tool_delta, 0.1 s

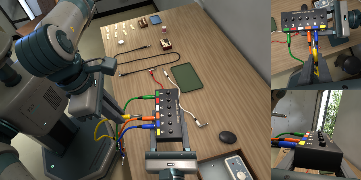R 28 523 279, 4 0 100, 100 -3 -4, 70. L -104 445 242, 28 96 2, 3 1 -100, 11. Camera 1601, -11 80 59, 99 14 0

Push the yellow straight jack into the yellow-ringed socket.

R501500500500500501490 L502530540497500508489
